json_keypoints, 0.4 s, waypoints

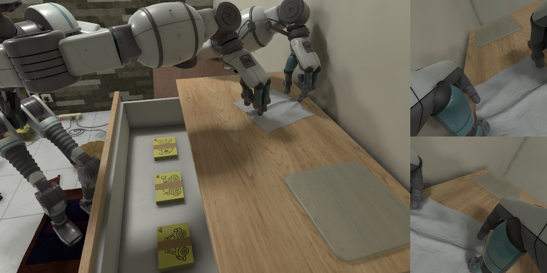R 888 317 988, 6 15 -99, 89 -46 -1, 24, tips 21 27 153, 22 89 155, 8 54 93. L 963 469 987, -5 -10 -99, -88 47 0, 23, tips 21 -28 153, 22 -89 155, 9 -55 93. Camera 1126 -306 1377, -44 65 -62, 83 56 1
{"right": {"points": [880.1, 298.7, 1106.2, 868.3, 326.6, 988.0, 906.9, 306.5, 987.5], "thumb": [20.9, 27.5, 153.5], "index": [22.3, 88.6, 154.9], "middle": [8.2, 54.2, 93.3]}, "left": {"points": [968.8, 480.2, 1106.4, 943.9, 478.9, 987.0, 982.3, 458.5, 987.1], "thumb": [21.3, -27.7, 153.4], "index": [22.4, -88.7, 154.8], "middle": [8.6, -54.6, 93.0]}}

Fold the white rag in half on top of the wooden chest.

{"right": {"points": [882.1, 302.6, 1097.4, 868.1, 329.5, 979.2, 908.9, 310.7, 978.6], "thumb": [21.1, 26.8, 153.5], "index": [22.0, 89.1, 154.9]}, "left": {"points": [964.6, 484.5, 1097.8, 939.3, 481.6, 978.5, 979.4, 462.7, 978.7], "thumb": [21.2, -27.0, 153.5], "index": [22.3, -89.2, 154.8], "middle": [8.6, -54.6, 93.4]}}
